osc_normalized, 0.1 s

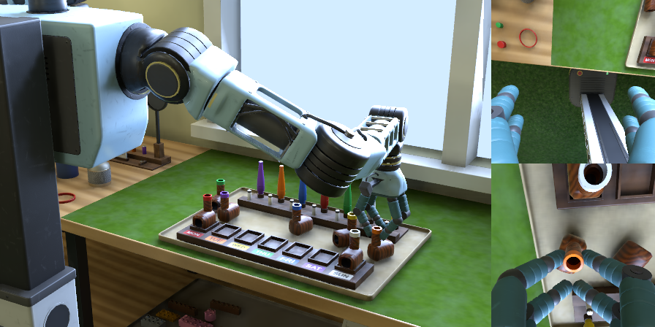R 442 -465 847, 0 0 -100, 15 99 0, 13, tips 19 -14 130, 19 15 130, -19 7 128, -19 -9 128. L 323 181 1087, 0 0 -100, 0 -100 0, 112, tips 19 66 131, 19 -66 131, -19 -66 131, -19 66 131. Base. Camera -828 -816 1439, 84 43 -33, 46 -89 -1

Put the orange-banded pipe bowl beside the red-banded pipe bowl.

[0.000, 0.000, 0.000, 0.000, 0.000, 0.000, 1.00, 0.000, 0.009, 0.001, 0.000, -0.008, 0.001, 0.000, -0.007, 0.003, 0.000, 0.010, 0.000, 0.000, 0.000, 0.000, 0.000, 0.000, 0.000, -1.00, 0.000, 0.000, 0.000, 0.000, 0.000, 0.000, 0.000, 0.000, 0.000, 0.000, 0.000, 0.000, 0.000, 0.000, 0.000]
